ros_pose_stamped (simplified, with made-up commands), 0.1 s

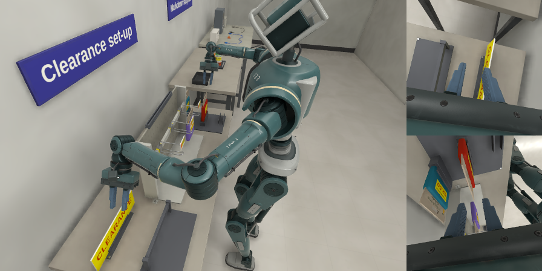R 438 -403 284, -5 42 -91, -99 -11 1, 30. L 466 520 242, -6 50 -87, 99 11 0, 30. Base. Camera 78 868 900, 22 -75 -62, -95 -30 3
right_pose: {position: {x: 0.4383, y: -0.4032, z: 0.2836}, orientation: {x: -0.725, y: 0.654, z: 0.162, w: 0.141}}
right_gripper: {position: 0.0298}
left_pose: {position: {x: 0.4661, y: 0.5202, z: 0.2416}, orientation: {x: -0.646, y: -0.718, z: -0.172, w: 0.194}}
left_gripper: {position: 0.0302}
base: {forward: 0.0000, left: 0.0000, turn_left: 0.000}

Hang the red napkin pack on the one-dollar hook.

right_pose: {position: {x: 0.4463, y: -0.4122, z: 0.2511}, orientation: {x: -0.725, y: 0.654, z: 0.161, w: 0.141}}
base: {forward: -0.0001, left: 0.0000, turn_left: 0.000}
